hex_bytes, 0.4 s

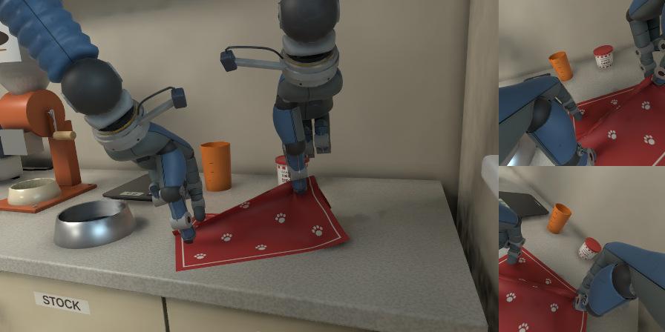R 81 208 725, 4 100 0, 8 0 100, 0, tips 27 63 199, 31 86 201, 11 72 101, -19 69 90. L -126 275 722, 24 97 -2, -8 0 -100, 46, tips 26 -25 198, 27 -123 200, 11 -70 120, -19 -64 106. Camera 1189, -2 24 97, 100 6 0

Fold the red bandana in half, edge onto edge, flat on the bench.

800800800800800800FF78008008008008008008008008008008008007FE80081F800800800C6F7FF7F3801802849801800800800800800800
